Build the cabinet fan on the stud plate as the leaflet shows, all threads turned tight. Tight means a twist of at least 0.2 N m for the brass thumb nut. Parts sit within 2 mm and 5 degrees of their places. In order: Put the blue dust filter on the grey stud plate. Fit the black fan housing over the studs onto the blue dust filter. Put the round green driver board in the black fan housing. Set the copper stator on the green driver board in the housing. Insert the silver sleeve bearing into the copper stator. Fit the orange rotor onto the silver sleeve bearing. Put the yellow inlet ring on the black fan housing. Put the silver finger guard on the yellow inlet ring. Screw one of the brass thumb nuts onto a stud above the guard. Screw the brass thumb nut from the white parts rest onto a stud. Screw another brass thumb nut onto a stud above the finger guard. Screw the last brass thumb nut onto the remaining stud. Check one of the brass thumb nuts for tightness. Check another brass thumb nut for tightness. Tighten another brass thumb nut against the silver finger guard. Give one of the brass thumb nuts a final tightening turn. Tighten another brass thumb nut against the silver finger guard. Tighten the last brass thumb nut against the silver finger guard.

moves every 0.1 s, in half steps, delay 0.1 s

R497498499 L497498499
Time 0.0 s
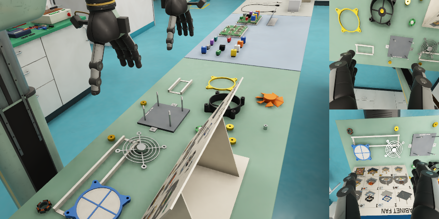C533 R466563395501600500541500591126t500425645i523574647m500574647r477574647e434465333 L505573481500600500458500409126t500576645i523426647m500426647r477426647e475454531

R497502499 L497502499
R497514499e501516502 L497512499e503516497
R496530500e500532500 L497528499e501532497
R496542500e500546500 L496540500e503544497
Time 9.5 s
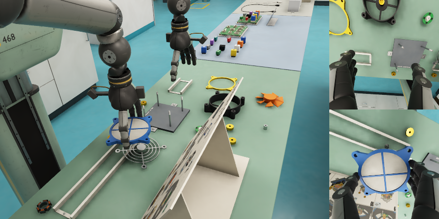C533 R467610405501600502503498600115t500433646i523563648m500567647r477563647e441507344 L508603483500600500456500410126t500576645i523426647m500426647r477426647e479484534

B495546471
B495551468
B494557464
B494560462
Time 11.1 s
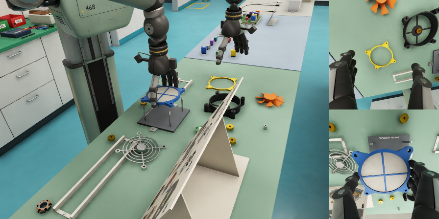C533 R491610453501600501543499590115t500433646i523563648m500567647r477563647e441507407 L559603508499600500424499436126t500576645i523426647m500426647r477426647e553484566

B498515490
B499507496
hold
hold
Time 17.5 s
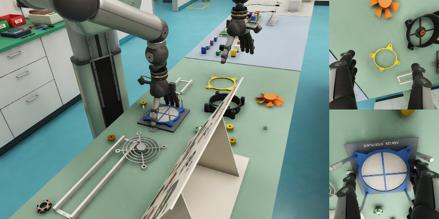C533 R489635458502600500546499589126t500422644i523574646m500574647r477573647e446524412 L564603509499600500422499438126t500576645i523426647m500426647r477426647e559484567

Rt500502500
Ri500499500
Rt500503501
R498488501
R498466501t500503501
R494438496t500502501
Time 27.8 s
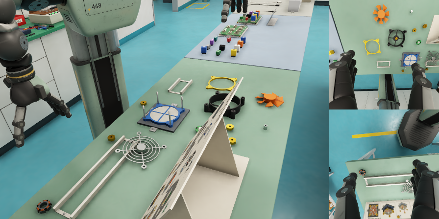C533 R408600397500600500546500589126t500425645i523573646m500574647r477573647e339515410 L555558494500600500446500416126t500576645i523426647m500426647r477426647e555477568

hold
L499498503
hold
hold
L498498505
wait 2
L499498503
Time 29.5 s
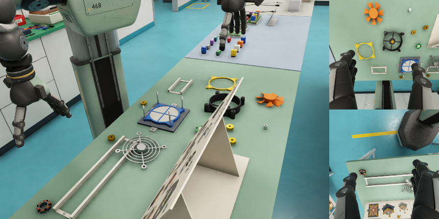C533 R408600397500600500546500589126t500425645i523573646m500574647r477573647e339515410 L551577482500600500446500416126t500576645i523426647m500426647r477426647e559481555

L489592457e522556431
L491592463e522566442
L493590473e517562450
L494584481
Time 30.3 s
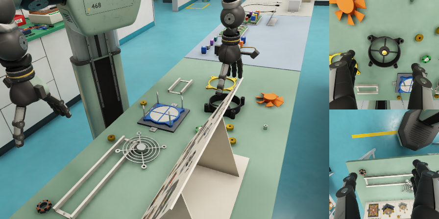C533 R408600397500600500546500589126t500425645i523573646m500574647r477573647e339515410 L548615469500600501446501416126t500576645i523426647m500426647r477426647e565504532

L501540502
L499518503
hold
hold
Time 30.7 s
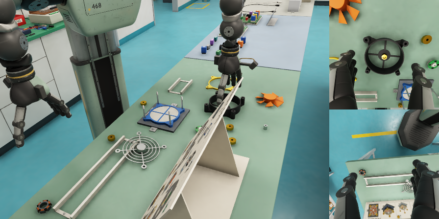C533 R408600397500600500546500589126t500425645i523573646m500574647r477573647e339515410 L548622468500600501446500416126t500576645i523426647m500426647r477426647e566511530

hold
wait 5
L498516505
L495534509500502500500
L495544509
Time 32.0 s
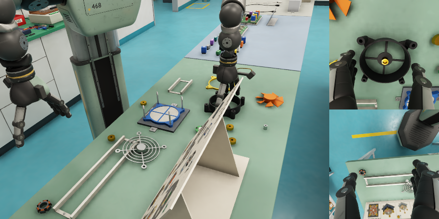C533 R408600397500600500546500589126t500425645i523573646m500574647r477573647e339515410 L547632469500600500445500416126t500576645i523426647m500426647r477426647e566517528

Le499514498
L501500502500500500500
hold
Lt500498500i500502500m500502500r500502500
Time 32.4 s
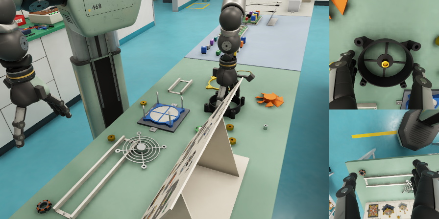C533 R408600398500600500546500589126t500425645i523573646m500574647r477573647e338516411 L547634469500600500445500416126t500576645i523426647m500426647r477426647e566520528

Lt500495500i500505500m500505500r500505500
Lt500492500i500508500m500508500r500508500
Lt500490500i500510500m500510500r500510500
Lt500490500i500511500m500511500r500511500
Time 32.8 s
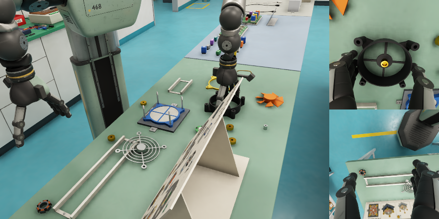C533 R408600397500600500546500589126t500425645i523573646m500574647r477573647e339516411 L547634469500600500445500416119t500570645i523433647m500433647r477433647e566519528

Lt500495501i500499500m500501500r500499500
L499498503t500494503i500499501m500504502r500500501
Lt500486505i500502502m500507503r500503502
Lt500485504i500507502m500511503r500507502
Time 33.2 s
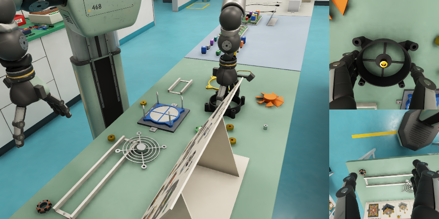C533 R408600397500600500546500589126t500425645i523573646m500574647r477573647e339516411 L547634469500600500445500416116t500567646i523436647m500433646r477436647e566519528

Lt500484502i500509501m500514502r500510501
Lm500515502
hold
Lt500483503i500506501
L499496503t500483503m500512503r500507502
L499486503
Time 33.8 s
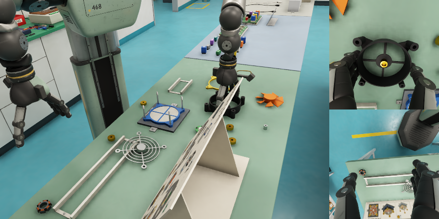C533 R408600397500600500546500589126t500425645i523573646m500574647r477573647e339516411 L547634469500600500445500416114t500567646i523439648m500434646r477438647e566519528

L501472502
L500446500
L494424500
L478410498
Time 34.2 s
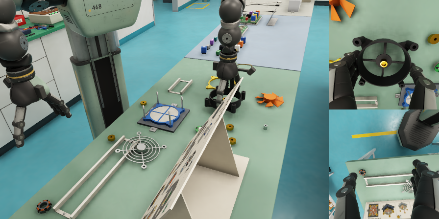C533 R408600397500600500546500589126t500425645i523573646m500574647r477573647e339516411 L547626469500600500445500416115t500566646i523438648m500434647r477437648e566516530

L455416496501498502500e491452495
L429442490501496502500
L408474485500496500500
L397492486500494500500
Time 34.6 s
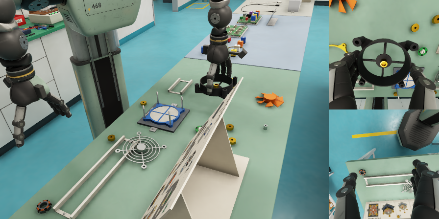C533 R408600398500600500546500589126t500425645i523573646m500574647r477573647e339515410 L536611468500600499447500415115t500566646i523438648m500434647r477437648e565507530

L393494485501494502500
L393496487501494502500
L395494486498494501500m500514502r500507501e464500426
L394494489498494501500e459498426
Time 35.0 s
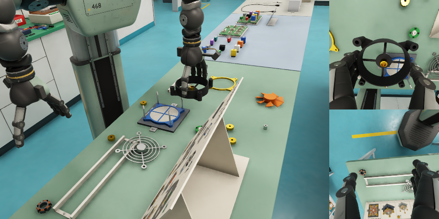C533 R408600397500600500546500589126t500425645i523573646m500574647r477573647e339515410 L513611465500600499451500413114t500566646i523438648m500434647r477437648e560507516

L394494489501494502500e455498426
L400496488501494502500
L409496487
L441506494
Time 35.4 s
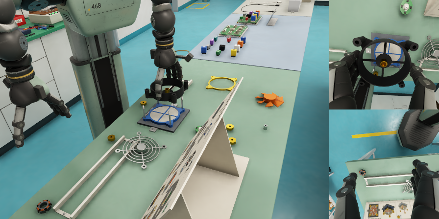C533 R408600397500600500546500589126t500425645i523573646m500574647r477573647e339515410 L491610462500600499455499411114t500566646i523438648m500434646r477437648e550507500

L477514501500498500500
L495510504
L501502502
L501500502499500503500
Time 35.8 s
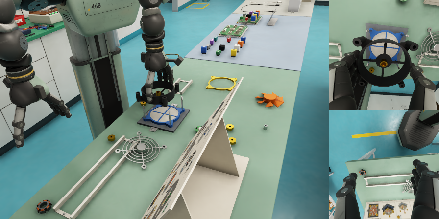C533 R408600397500600500546500589126t500425645i523573646m500574647r477573647e339515410 L485612461500600499456499410114t500566646i523438648m500434646r477437648e545509494

hold
hold
hold
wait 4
L509502496499502498500
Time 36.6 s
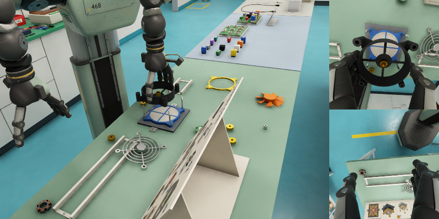C533 R408600397500600500546500589126t500425645i523573646m500574647r477573647e339515410 L485612461499600499456498410114t500566646i523438648m500434646r477437648e545509494

L516506491501504497500
L516508491
L513510495499502498500
L509510496
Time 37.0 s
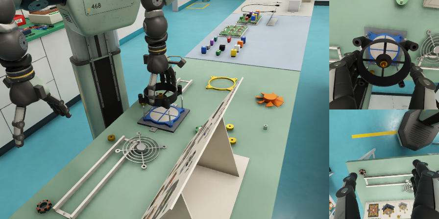C533 R408600397500600500546500589126t500425645i523573646m500574647r477573647e339515410 L488613460500600500454500411114t500566646i523438648m500434646r477437648e545510494

L504510500
L501508502
L501508502
L501508502
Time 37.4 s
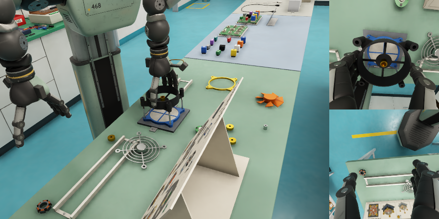C533 R408600397500600500546500589126t500425645i523573646m500574647r477573647e339515410 L489616459501600499453500412114t500566646i523438648m500434646r477437648e545511494

L501508504
L501504504500500500500
hold
hold
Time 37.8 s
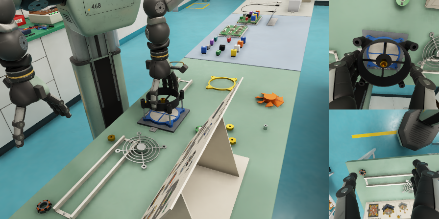C533 R408600397500600500546500589126t500425645i523573646m500574647r477573647e339515410 L489618459501600499453500412114t500566646i523438648m500434646r477437647e545513494

hold
hold
Lt500484503m500515503
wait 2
L503510503
L503522503
L503532503
L503536501
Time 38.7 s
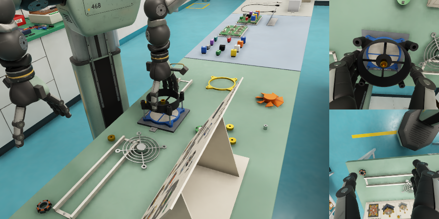C533 R408600397500600500546500589126t500425645i523573646m500574647r477573647e339515410 L489620459501600499453500412114t500566646i523438648m500434647r477437647e545514493

L503536501
L503534503
L503524503
L503514503
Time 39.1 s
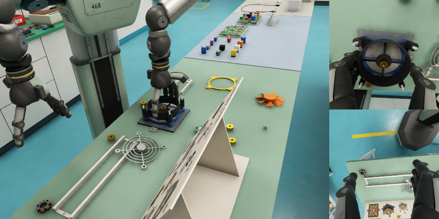C533 R408600397500600500546500589126t500425645i523573646m500574647r477573647e339515410 L489628459500600499453500412114t500566646i523438648m500434647r477437647e545520492

hold
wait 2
L504500500t500492502i500503501m500508502r500503501
Lt500499500i500500501m500500501r500500501
Lt500501500i500499500m500499500r500499500
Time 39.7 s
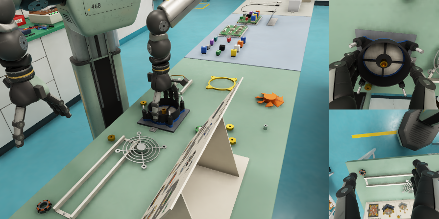C533 R408600397500600500546500589126t500425645i523573646m500574647r477573647e339515410 L489630459500600499453500412115t500567646i523438648m500434647r477437647e545521492

L503500503
Lt500501501i500499500m500499500r500499500
Lt500501500i500498500
Lt500505500i500494500m500495500r500495500
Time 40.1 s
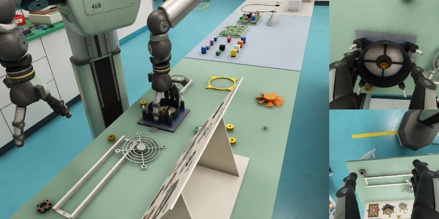C533 R408600397500600500546500589126t500425645i523573646m500574647r477573647e339515410 L490630459501600499453500412119t500569645i523437648m500432647r477435648e545521492

Lt500507500i500492500m500495500r500493500
Li500493499r500494499
Lt500502500
Lt500499500r500498499
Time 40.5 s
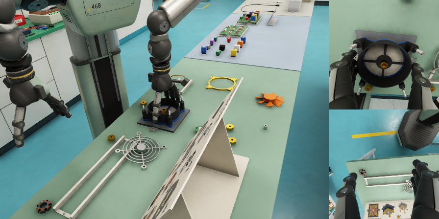C533 R408600397500600500546500589126t500425645i523573646m500574647r477573647e339515410 L489630459501600499453500412126t500576645i523428647m500427647r477429647e545521492

hold
Li500499500r500499500
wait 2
L501482502
L501462502
L499440503
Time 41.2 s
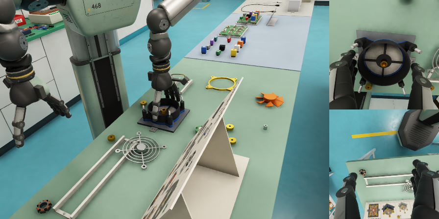C533 R408600397500600500546500589126t500425645i523573646m500574647r477573647e339515410 L489627459501600499453500412126t500575645i523427647m500427647r477427647e545520492

L499430503502500499500e500448506
L501440502
L501464502
L501484502501500502500
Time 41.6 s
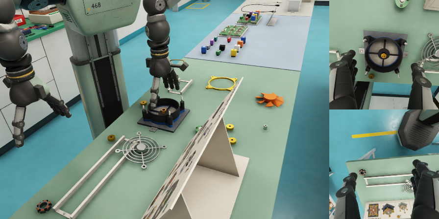C533 R408600397500600500546500589126t500425645i523573646m500574647r477573647e339515410 L489615459501600500453500412126t500575645i523427647m500427647r477427647e545511494

hold
hold
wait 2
Li500495498r500495498
Li500486493r500487494
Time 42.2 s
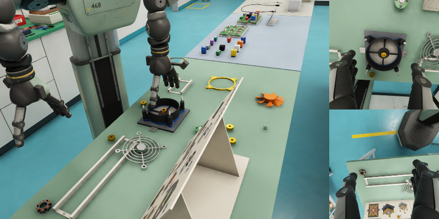C533 R408600397500600500546500589126t500425645i523573646m500574647r477573647e339515410 L489614459500600500453500412126t500575645i523427647m500427647r477427647e546510495

Lt500501500i500481490m500499500r500480490
Li500481488r500480488
Li500484489r500484489
Li500488491r500489491
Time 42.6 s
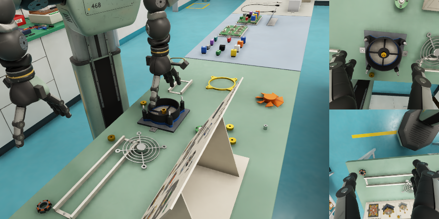C533 R408600397500600500546500589126t500425645i523573646m500574647r477573647e339515410 L489614459500600500453500412126t500576645i523410638m500426647r477409638e546510495

hold
Lr500496497
L501498502500498500500t500498500m500502500
L507500497500488500500t500494500m500506500
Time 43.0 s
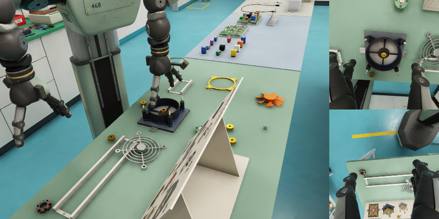C533 R408600397500600500546500589126t500425645i523573646m500574647r477573647e339515410 L489614459500600500453500412126t500576645i523398630m500426647r477398629e546510495

L519502488500474500500t500492500m500508500
L534504478500454500500t500490499m500510500
L547506468500434500500t500490499m500510500
L557508460500420500500t500492499m500511500
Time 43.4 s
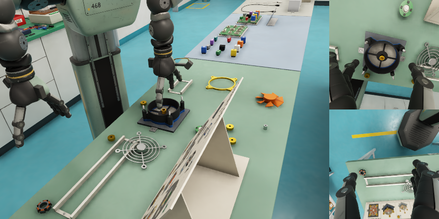C533 R408600397500600500546500589126t500425645i523573646m500574647r477573647e339515410 L493615455500600500471500404115t500568646i523398629m500435647r477397629e547512496

L559508459502416499500t500493500m500511500
L561508458502414499500t500494500m500511500e506516504
L559510459500416500500t500493500m500511500e500510500
L560510456499414498500t500493500m500511496e496498495
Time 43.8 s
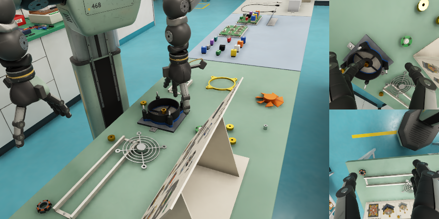C533 R408600397500600500546500589126t500425645i523573646m500574647r477573647e339515410 L505617446500600501532501405093t500559645i523398629m500448647r477397629e549516498

L558510457499418498500t500492499m500511491e494506491
L553520461500424500500t500492499m500511487e494522490
L544536471500438500500t500491498m500504493
L528540484499462498500t500491495m500504493
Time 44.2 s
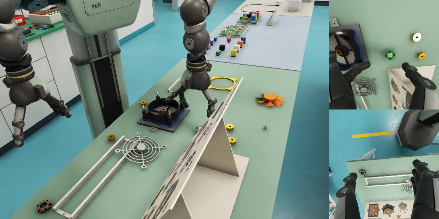C533 R408600397500600500546500589126t500425645i523573646m500574647r477573647e339515410 L517620436500600501581501442070t500551645i523398629m500463639r477397629e548518496

L509534494499486498500t500490492m500503495
L501518502t500490489
L499504503t500495493
L500498504498500501500t500497495
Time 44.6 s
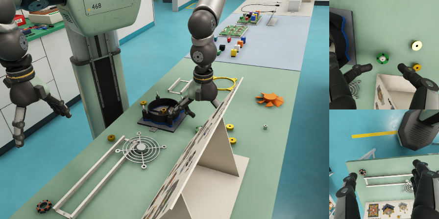C533 R408600397500600500546500589126t500425645i523573646m500574647r477573647e339515410 L521627433500600501590500457053t500539638i523398629m500468631r477397629e547523495

Lt500499496
L501500502500500500500t500498496
Lt500499501m500503499
L499498503t500498503i500504503m500507498r500503502
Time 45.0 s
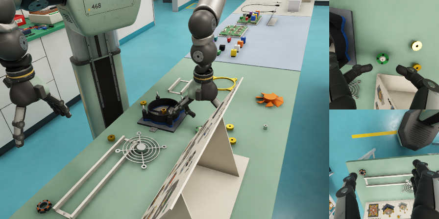C533 R408600397500600500546500589126t500425645i523573646m500574647r477573647e339515410 L521627433500600500590500457049t500535630i523398629m500468631r477397629e548524495

Lt500501501i500499500m500499500r500501500
Lt500500498r500499499
Ri500502500r500502499 Lm500496501r500498498
Ri500509496r500509496 Lt500499498
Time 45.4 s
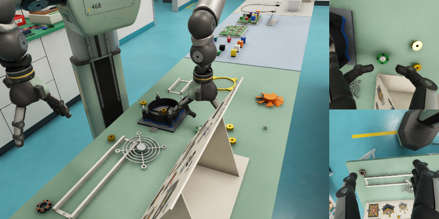C533 R408600397500600500546500589126t500425645i523573646m500574647r477573647e339515410 L521627433500600501590500457047t500534631i523399630m500470630r477399630e547524495

Ri500519491r500517492
Rt500499500i500520489r500524486
Ri500518489r500517489
Ri500513490r500513491
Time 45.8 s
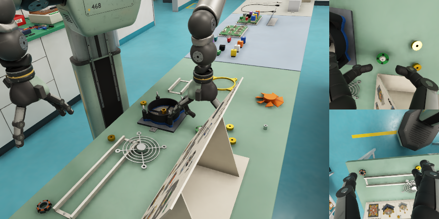C533 R408600397500600500546500589126t500425645i523589639m500574647r477589639e339515410 L521627433500600501590500457047t500533630i523398629m500468630r477398629e547524495

Rr500508494
hold
Ri500504496
Rt500504500i500504497m500496500 L497508503500502500500
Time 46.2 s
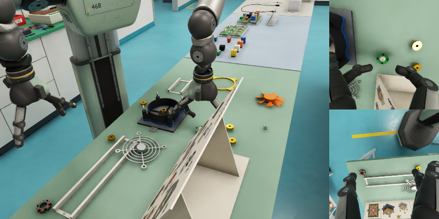C533 R408600397500600500546500589126t500424645i523599632m500574647r477603629e339515410 L521627433500600501590500457047t500533629i523398629m500468630r477398629e547524495

Rt500507500m500493500 L493524503500506500500
Rt500510500m500491500 L493536503500508500500
Rt500511500m500490500 L495542504499506498500r500501501
Rt500510500m500490500 L495546509499504498500r500501502
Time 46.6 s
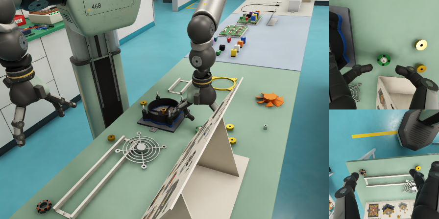C533 R408600397500600500546500589118t500431646i523602630m500566647r477603629e339515410 L520631433499600501589501454047t500533629i523395626m500468630r477396628e546526494

Rt500508499m500489499 L496546512498504494500i500505505r500502502
Rt500506499m500489499 L504534511i500508508r500502502
Rt500506499m500489500 L510526509i500509510r500499500
Rt500506500m500489498 L512524508i500511511r500500501
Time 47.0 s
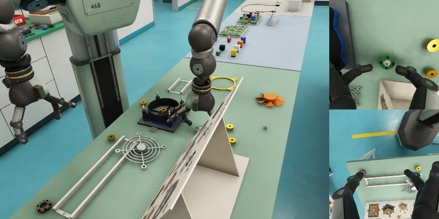C533 R408600397500600500546500589095t500441645i523603629m500553646r477603629e339515410 L517636432495600503589505454047t500533629i523388620m500468630r477398630e545530493

Rt500508500m500489494 Li500512512r500499500
Rt500508500m500488489 Li500514514r500499499
Rt500509499m500489486 Li500515515
Rt500509496m500496493 Li500517516
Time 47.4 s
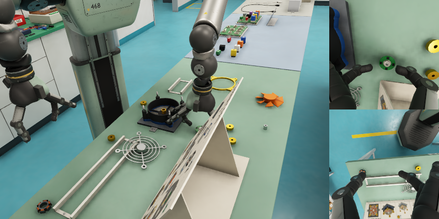C533 R408600397500600500546500589073t500448645i523603629m500539641r477603629e339515410 L517636432494600503589507455047t500533629i523388619m500468630r477398630e545530493

R505496502t500509493m500498495 Li500519517r500496497
Rt500509490 Li500521519
Rm500499498 Li500521519r500498498
R503498503t500504493 Li500522519
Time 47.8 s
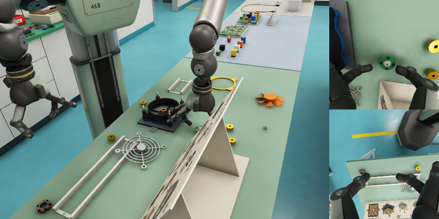C533 R408600397500600500546500589055t500460639i523603629m500533632r477603629e339515410 L517636433494600503589507455047t500533629i523389620m500468630r477399630e545530493

Rt500503495 Li500524520
Rt500503495 Li500520518m500501500
Rt500502500i500499500m500498499 L512522508492506486500t500496499i500512511m500505500r500499499
Rt500501502i500496503m500494498r500498502 Li500509509
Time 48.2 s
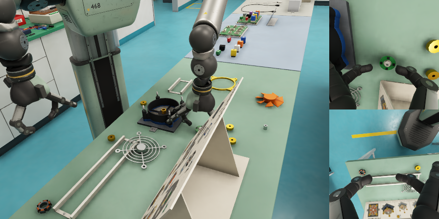C533 R409600398500600500546500589049t500466630i523603629m500532631r477603629e340515410 L517636433494600504589507455047t500533629i523389620m500469630r477399630e545530492

Rt500500499i500501500m500501500r500500499 Lm500505500
Rm500502501 Lt500495500i500508509m500505500
Rt500500498 Lt500495500m500505500
Rr500504496 Lt500495500m500505500
